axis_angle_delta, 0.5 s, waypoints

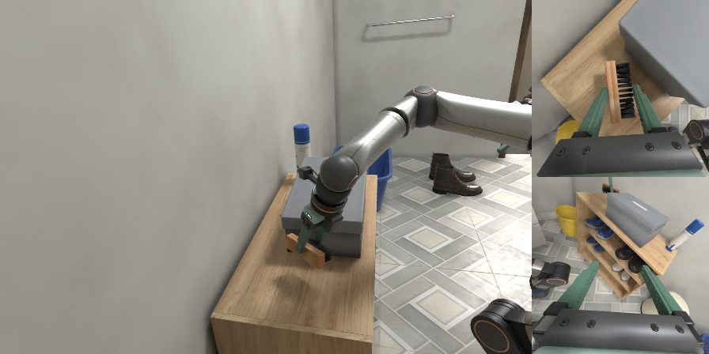R 377 -30 183, 22 84 -50, 96 -9 28, 80. L 371 607 104, 43 4 -90, 10 -100 0, 45. Camera -194 968 586, 82 -39 -42, -47 -87 -11

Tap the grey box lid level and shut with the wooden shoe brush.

right position: 0.0 0.0 0.0
left position: -0.1 -1.4 1.7; rotation: -0.02 0.05 -1.00 6.4; gripper: 3.6
